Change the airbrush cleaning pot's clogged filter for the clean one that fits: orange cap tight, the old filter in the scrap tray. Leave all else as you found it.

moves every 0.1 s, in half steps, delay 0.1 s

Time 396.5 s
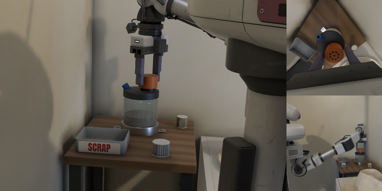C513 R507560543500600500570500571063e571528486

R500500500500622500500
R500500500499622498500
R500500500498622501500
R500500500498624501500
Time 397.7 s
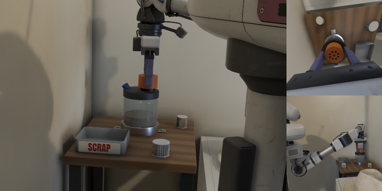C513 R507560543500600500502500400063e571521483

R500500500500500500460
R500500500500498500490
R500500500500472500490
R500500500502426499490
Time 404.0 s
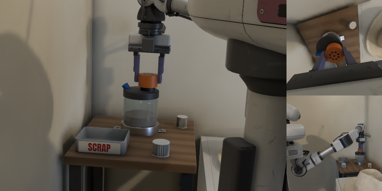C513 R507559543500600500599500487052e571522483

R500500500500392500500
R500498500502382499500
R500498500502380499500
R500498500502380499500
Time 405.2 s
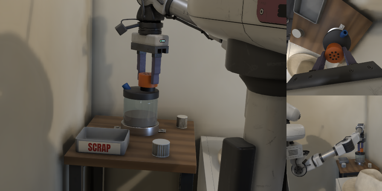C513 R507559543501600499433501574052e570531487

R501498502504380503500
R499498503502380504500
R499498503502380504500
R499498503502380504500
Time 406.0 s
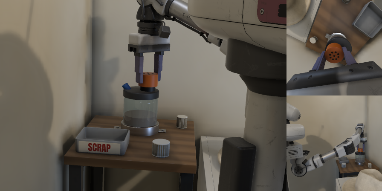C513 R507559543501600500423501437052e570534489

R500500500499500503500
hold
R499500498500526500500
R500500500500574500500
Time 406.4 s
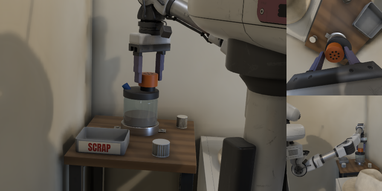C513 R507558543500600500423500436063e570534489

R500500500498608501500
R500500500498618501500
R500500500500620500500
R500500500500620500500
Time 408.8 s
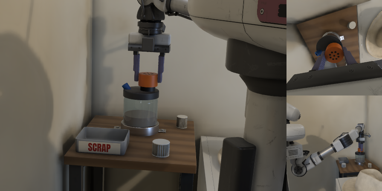C513 R507559543500600500599500487052e570523483

R500500500500392500500
R500500500500380500500
R500500500501380502500
R500500500501380502500
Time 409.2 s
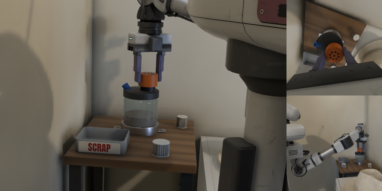C513 R507558543500600500585500552052e571525485

R500500500501380502500
R500500500501380502500
R500500500501380502500
R500500500501380502500
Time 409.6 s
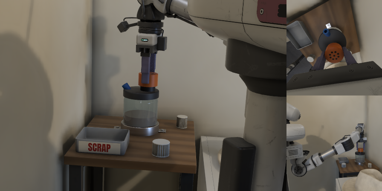C513 R507558543501600500515500599052e570528486

R500500500501380502500
R500500500501380502500
R500500500501378502500
R500500500501378502500
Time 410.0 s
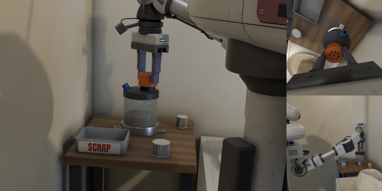C513 R507558543501600500433501575052e570531487

R500498500501380502500
R501496502501380502500
R500494500501380502500
R500490500501380502500
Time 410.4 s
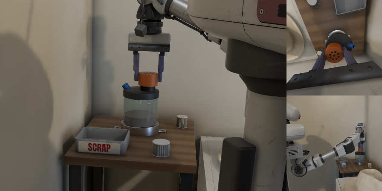C513 R507558543501600500400501496052e570533488

R500490500501406502500
R500492500501452502500
hold
hold
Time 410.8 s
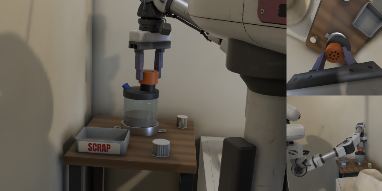C513 R507557543500600500423500437052e570534488

hold
R500478500
R501454497500506500500
R508434489500530500500
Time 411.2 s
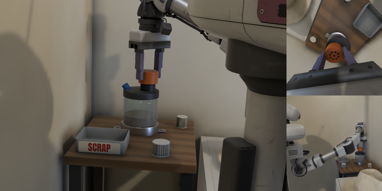C513 R507555543500600500423500436052e569533488

R518432478500558500500e506450477
R534460456498584501500e550460475
R550496438498600501500
R557526430498608501500
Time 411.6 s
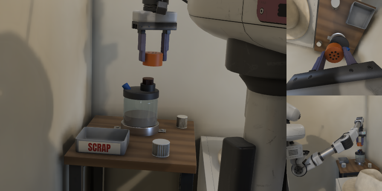C513 R511543538500600501405500470052e571524484

R557540430497610499500
R551562435498608501500
R542584446498600501500
R528606466496582502500
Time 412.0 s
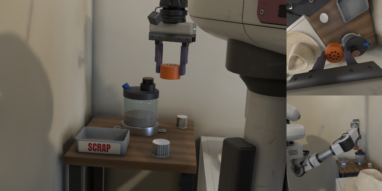C513 R522551524500600501411500547052e593523478

R512618483496562502500
R505622496498546501500e528532502
R501614497500536500500
R502588499500522500500
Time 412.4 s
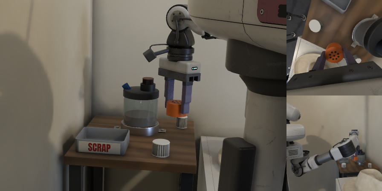C513 R526575519500600500444500583052e604529476

R500564500
R500542500
R500528500
R500514500
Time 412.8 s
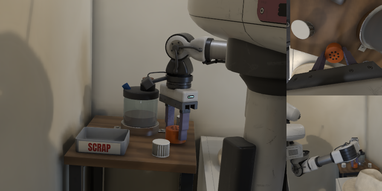C513 R526590519500600500452500588052e606535477

hold
hold
R500508500500500500515
hold
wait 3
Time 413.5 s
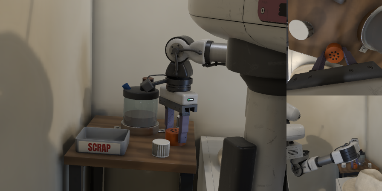C513 R526591519500600500452500588055e606535477

R500498500
R500486500
R500470500
R501444502503508501500
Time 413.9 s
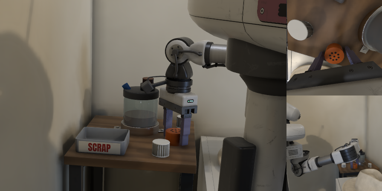C513 R526592519500600500452500588067e606535477

R499418503505520502500e499484494
R495398504509536505500e496476491
R490392512511552508500e489462487
R481396525514568511497e480468496
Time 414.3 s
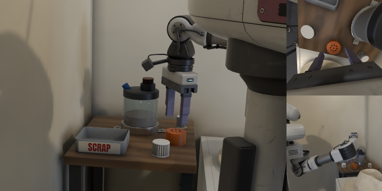C513 R526576520498600504465496594067e605531475

R468408540514582515500e469482509
R458424554515590522500e461488515
R452436561515594526500e457492517
R450444562515596531495e455504522
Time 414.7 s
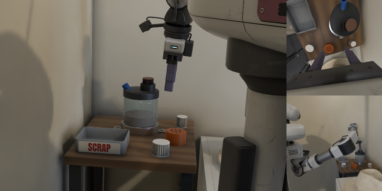C513 R520556528493598516522486596064e599525476

R450448562512596534500e454502520
R455462558510586535500e462498514
R463480547510574533500e475516517
R476502532508552525500e488526517
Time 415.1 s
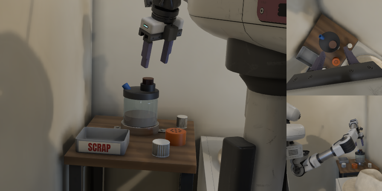C513 R510545541487594532580491559059e589525480

R489518514503528514500
R497520504503510505497
R502516499501502502497
R502512499500500500497
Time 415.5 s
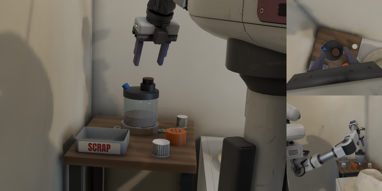C513 R506547545485591539593500536059e589529483

R500506500500500500497
hold
hold
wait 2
R500518500500500500497
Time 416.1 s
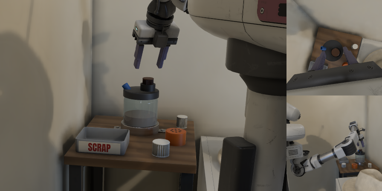C513 R507548545485591539593500536056e589530483

R500536500
R501546502500500500497
R500542500
R500526500500500500497
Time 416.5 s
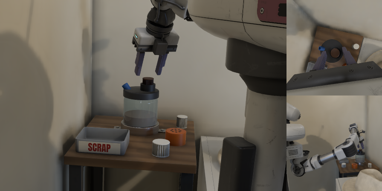C513 R507554545485591540593500536050e591533483

hold
R500500500500500500497
hold
R500500500500498500497
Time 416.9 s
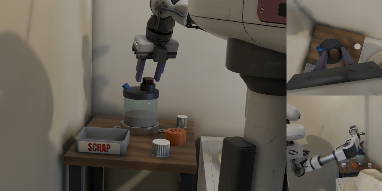C513 R507558545485590540593500536044e592534483

hold
R500500500500500500497
hold
R500500500500500500497
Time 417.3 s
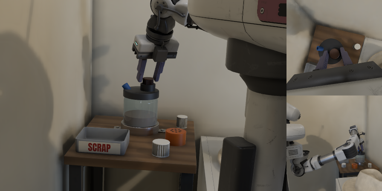C513 R507558545484590540593500537038e592534483

hold
R500500500500500500497
hold
R500500500500500500497
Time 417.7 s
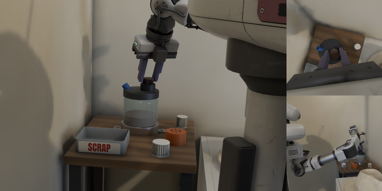C513 R507558545484590540593500537032e592534483

hold
R500500500500500500497
hold
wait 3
R500478500
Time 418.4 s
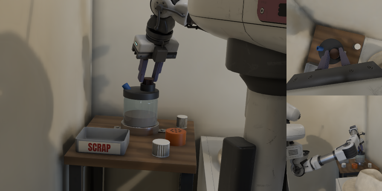C513 R507558545484590540593500537030e592534483

R498454496
R494438474499494498500
R488442448499488498500
R481480420500484500500
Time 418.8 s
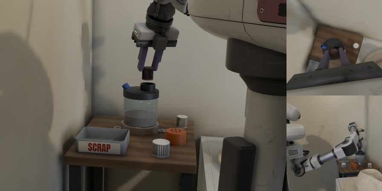C513 R506548541484591539592500539030e590530482

R474522401498484501500
R459548398497482499500
R439552403500482500500e488518512
R420552414500482500500
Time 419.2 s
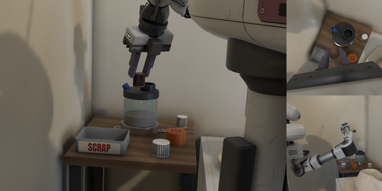C513 R498552522479591536586500550030e593530481

R415554431498482501500
R423568449498484501500
R444580463500486500500
R470572479
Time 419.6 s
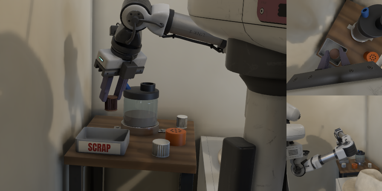C513 R482566508475591534580500560030e585533485

R489554492498496501500
R500530500
hold
hold
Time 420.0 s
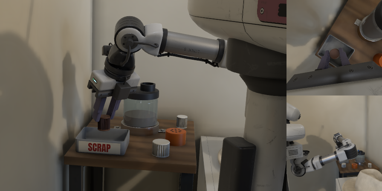C513 R479575507474591532578500563030e583538488

hold
R500500500
R500502500
R500516500
R500532500
R500542500
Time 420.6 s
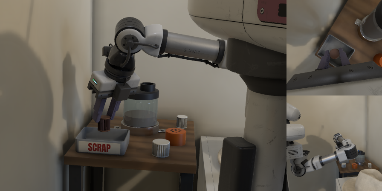C513 R479576506474591532578500563030e584539488

R500542500
R500536500
R500526500
R500512500
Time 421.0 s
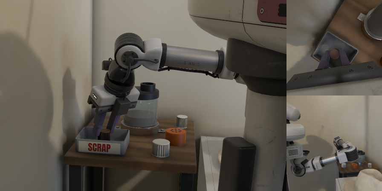C513 R479585506474591532578500563030e584542489

R500504500
hold
R500504500500500500500
R500504500500500500513
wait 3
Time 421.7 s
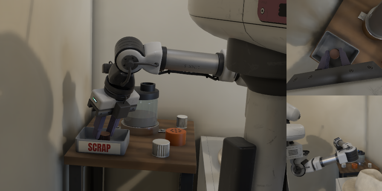C513 R479586507473591533578500563030e585543489

hold
hold
R500496500
R500476500
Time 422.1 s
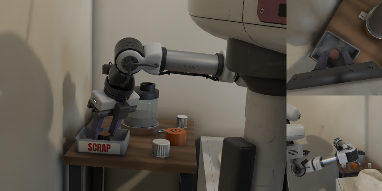C513 R479587507473591533578500563043e584543489

R507456501500502500500
R541450502500508500500e527484487
R580458505499514498500
R611472508499516498500
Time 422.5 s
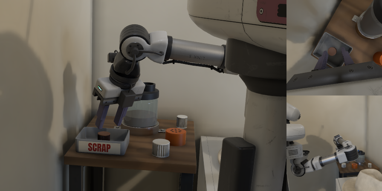C513 R485578507475591534580500560043e587540487

R622484509499518498500
R627492518500520500500
R622492531498520501503
R610490555497522499500
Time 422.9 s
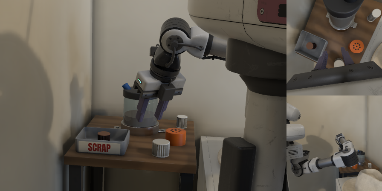C513 R511575510480591537588500548043e607540478

R592488582499524498506
R566490603502522499500
R546490616502520499505
R530490624502520499500e469500524
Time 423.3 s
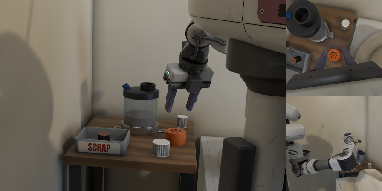C513 R528572528486591539594500534052e618542471

R519492624502518499500e456500533
R513502607502516499500e456506533
R508510585503514501500e467504523
R504520549503510501500e482508513
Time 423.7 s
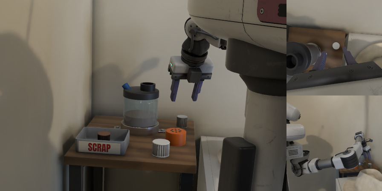C513 R533572551491591540598500521052e610543477

R500526518
R497524504
R498516501
hold
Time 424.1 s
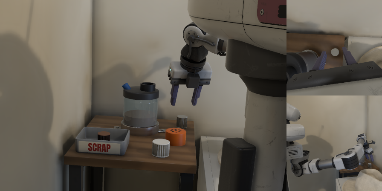C513 R533577556492591541598500518052e608545479

R499502498
hold
hold
R498512501500500500497
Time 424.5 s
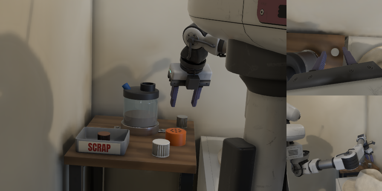C513 R533577556492591541598500518052e608545479

R498524501
R497536499
R499538498
R500534500500500500497
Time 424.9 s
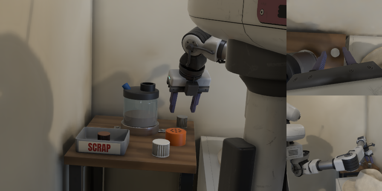C513 R533583555492591541598500518049e609547479

R498526501500500500497
R498516501
R500506500500500500497
hold
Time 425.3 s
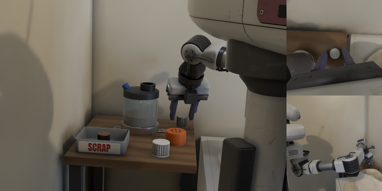C513 R533587556492591541598500518043e609550479

R500500500500500500497
hold
R500500500500500500497
hold
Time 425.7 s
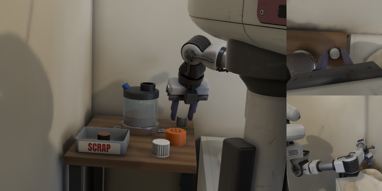C513 R533587556492591541598500518037e609550479

R500500500500500500497
hold
R500500500500500500497
hold
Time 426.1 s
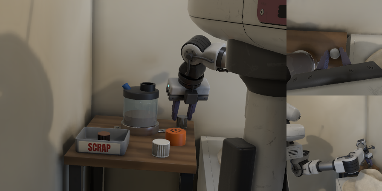C513 R533587556492591541598500518031e609550479

R500500500500500500497
hold
R500500500500500500497
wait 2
R500478500
